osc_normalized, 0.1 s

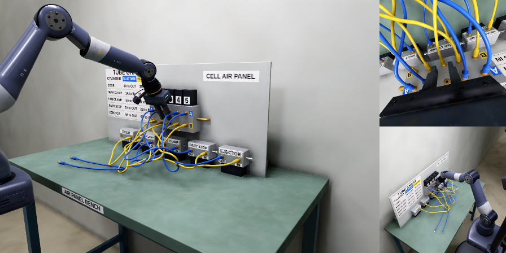R 686 -143 201, 49 1 -87, -2 100 0, 28. Base. Camera -160 -943 390, 77 61 -20, 62 -79 -1

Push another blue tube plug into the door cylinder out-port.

[-0.018, 0.000, 0.034, 0.000, 0.000, 0.000, 0.49, 0.000, 0.000, 0.000]
